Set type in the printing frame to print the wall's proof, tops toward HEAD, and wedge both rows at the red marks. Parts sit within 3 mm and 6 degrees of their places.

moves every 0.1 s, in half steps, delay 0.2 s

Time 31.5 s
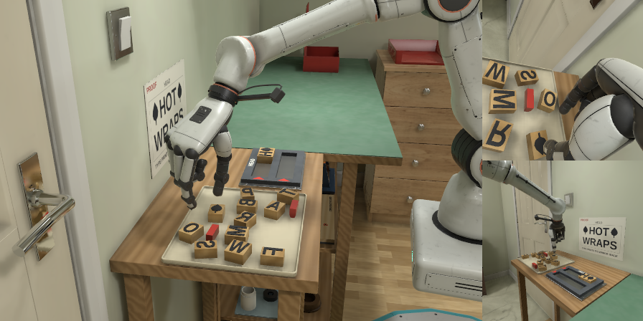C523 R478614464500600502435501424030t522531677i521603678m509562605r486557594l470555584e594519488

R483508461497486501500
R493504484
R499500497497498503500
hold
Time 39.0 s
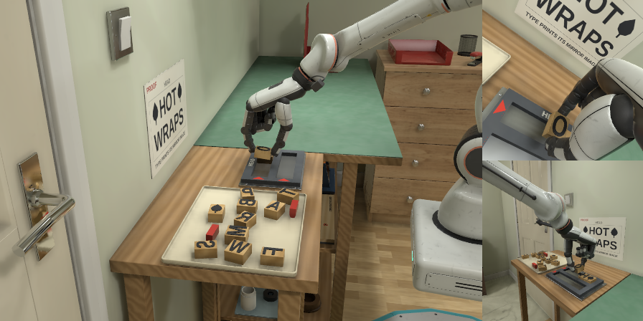C523 R514616540493600501402493521021t522537677i522596678m509564589r486561580l469559572e630510488

R502514501
R502508501
R507502498t501509498i500493499
R511498498498500499500
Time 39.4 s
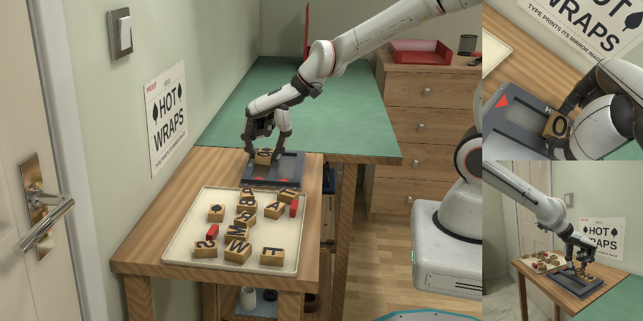C523 R514620540494600501402494521021t522537677i522596678m509564589r486561580l469559572e629510489

R504498500497500492500
R497502501498500484500
R496504500498500484500i501490498
R497502501498500489500
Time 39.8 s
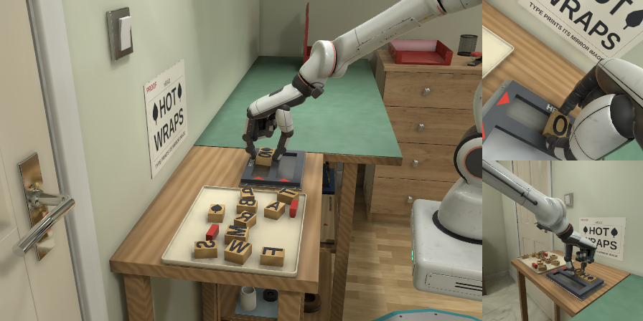C523 R515620540497600500402497521020t522539676i521597679m509564589r486561580l469559572e627510489

R500500506
R500500511
hold
hold
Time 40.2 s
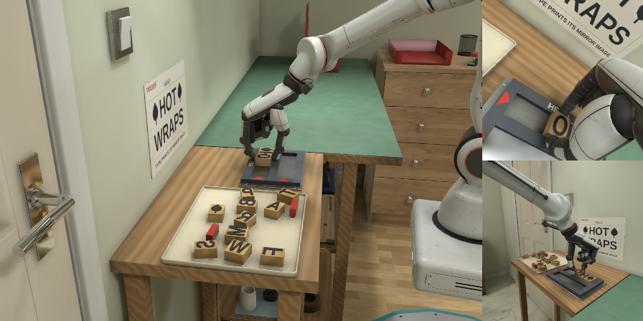C523 R514621541504600499402504521020t522538676i521597679m509564589r486561580l469559572e624511491

hold
Rt500504499i501495499
Rt500501500i500500501
Rt500499500i500501500
Rt500499500i500502500
Rt500498500i500503500
Rt500498500i500503500
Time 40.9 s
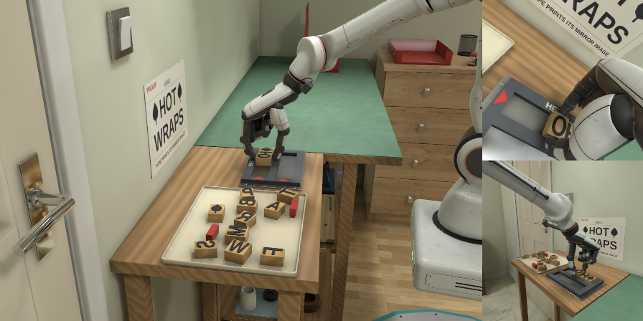C523 R514621541504600499402504521023t522536677i521597679m509564589r486561580l469559572e624511491

Rt500495500i500507500m500499506r500497504l501498504
Rt499496500m500499508r500496505l500498504
Ri500505499m500500508r500497509l501497508
Rm499500509r500499507l500499505
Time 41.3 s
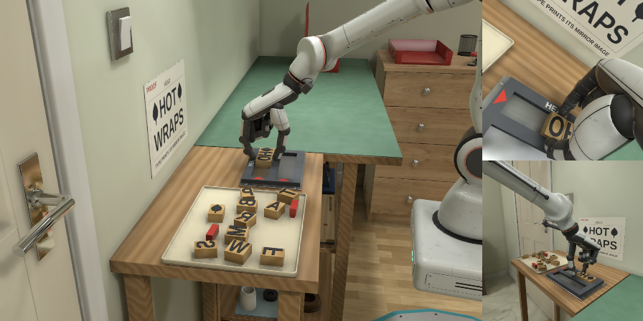C523 R514621541504600499402504521027t522533677i521600678m509563591r486560581l469559573e624511491

R500494500m499499508r500500506l500500504
R500486500m500500503r500500503l501500502
R502478501i500498501m500500502r500500503l501500502
R502474501i500497501m500500502l501500502
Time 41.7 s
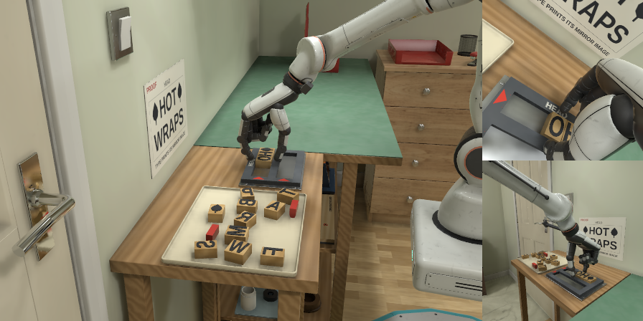C523 R514620541504600499402504521031t522531677i521605677m509562604r486557591l469556581e625511491

R502476501i500497500l500500502
Rr500500501l500499502
hold
hold
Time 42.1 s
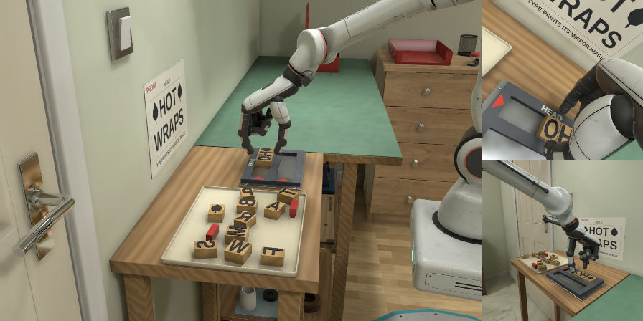C523 R514616541504600499402504521030t522531677i521603678m509561605r486557593l469556584e626510490

Rl501500500
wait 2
R503490486500504500500
R507484471500508500500
R515486444501514503500
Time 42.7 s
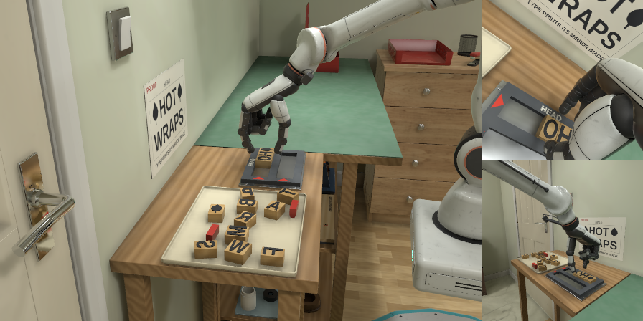C523 R514616541504600499402504521030t521531677i521603678m509562605r486557594l470555584e627510489

R519494422501518503500
R520496414501520503500
R520498415502520501500
R519500417500520500500
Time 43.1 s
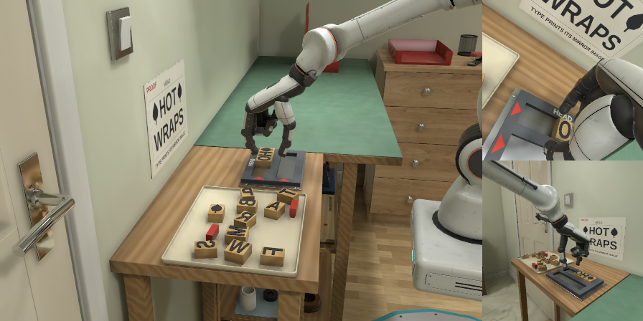C523 R517613528502600499405502532030t521531677i521603678m509562605r486557594l470555584e639510484

R519500417500520500500
R520500415499520502500
R519502413499522502500
R518506415500522500500
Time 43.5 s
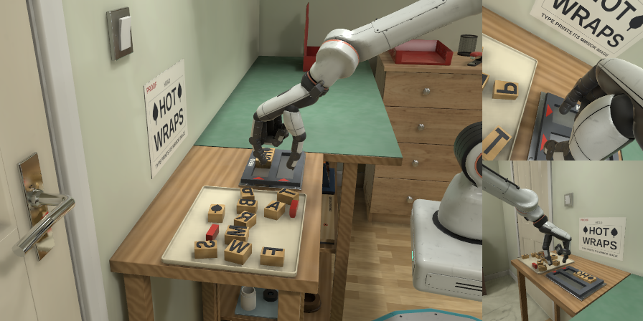C523 R522613509501600500411501546030t521531677i521603678m509562605r486557594l470555584e649512485

R514508435498516499500
R509510459498510499500
R505508481
hold
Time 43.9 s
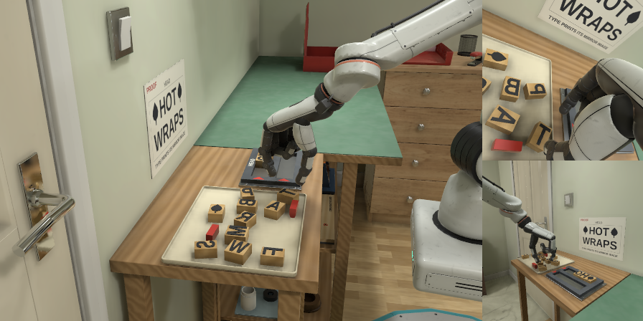C523 R525614493499600501419498558030t521531677i521603678m509562605r486557594l470555584e651512489

hold
hold
R500508500498500499500
R502518501498502499500
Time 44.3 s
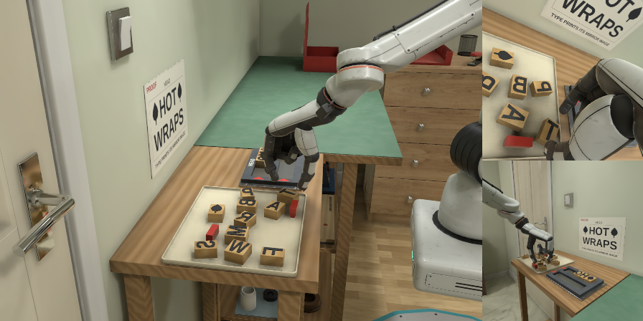C523 R525615492499600500419499559030t521531677i521603678m509562605r486557594l470555584e650512489

R502524501
R502524501
R502522501
R502518501
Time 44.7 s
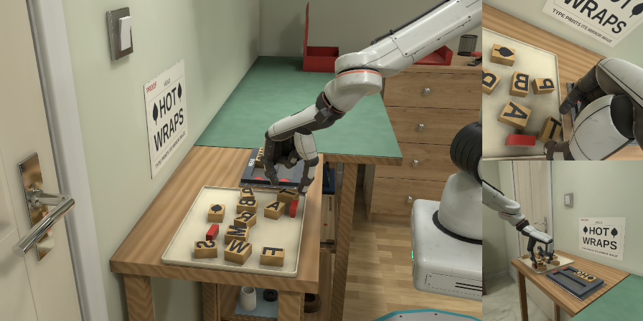C523 R526619492500600500420500560030t521531677i521603678m509562605r486557594l470555584e648512489

R500512500500500500500
R500508500
hold
hold
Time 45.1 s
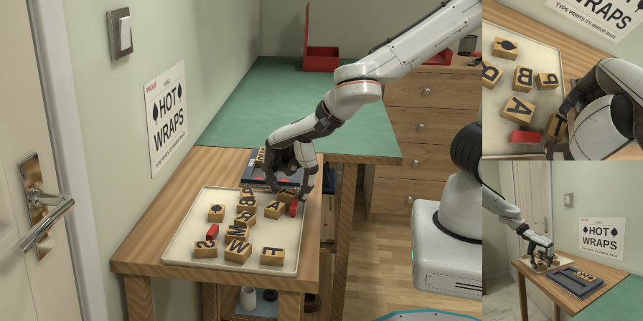C523 R526623491500600500420500560030t521531677i521603678m509562605r486557594l470555584e646511489

hold
Rt500506500i500495500
Rt500510500i500489500
Rt500503500i500498500r500500499
Rt500506499i500495499m500500496r500500496l500501497
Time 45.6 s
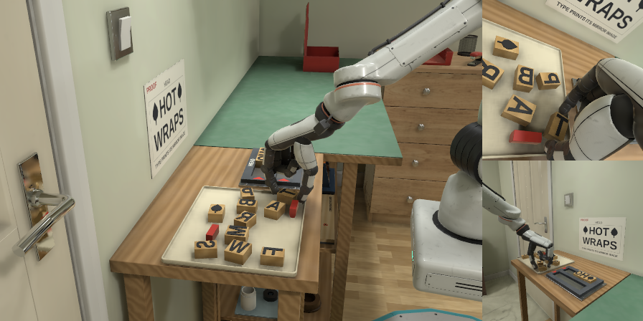C523 R526623491500600500420500560022t522536677i522598678m509562605r486557594l470555584e646511489

Ri501494498l501500496
Rt500507499i500493499m500500495r500500496l501501496
Rm500500495r500500496l501501496
Rt501507498r500500496
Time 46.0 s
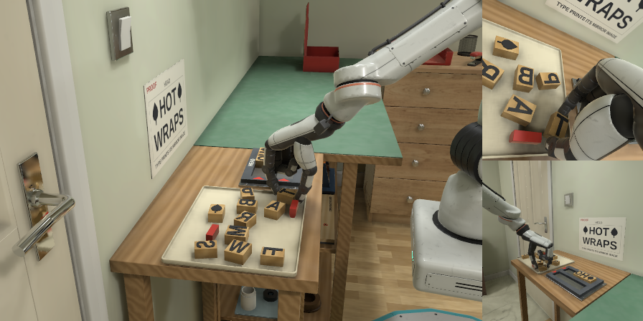C523 R526623491500600500420500560021t521537677i522597678m509562601r486557590l470556581e646511489

Rt501507498i501493498m500500496r500501496l500501497
Rm500500496r500501496l500501497
hold
R502494501t500507499i501493499m500500496r499501496l500501497
